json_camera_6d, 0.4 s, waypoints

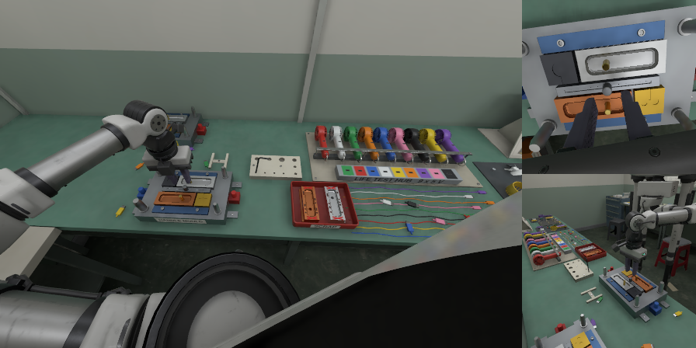R -246 17 586, 0 61 79, 100 -5 4, 30. Base. Head -22 52. Camera 584, 0 -62 -79
{"arm": {"position": [-0.246, 0.017, 0.586], "rotation": [-0.062, -0.793, 0.606, 0.998, -0.049, 0.039], "gripper": 0.030}, "base": [0.000, 0.000, 0.000], "head": [-0.385, 0.908]}

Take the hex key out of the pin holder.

{"arm": {"position": [-0.153, -0.025, 0.596], "rotation": [-0.600, -0.672, 0.434, 0.799, -0.471, 0.375], "gripper": 0.030}, "base": [0.000, 0.000, 0.000], "head": [-0.386, 0.907]}
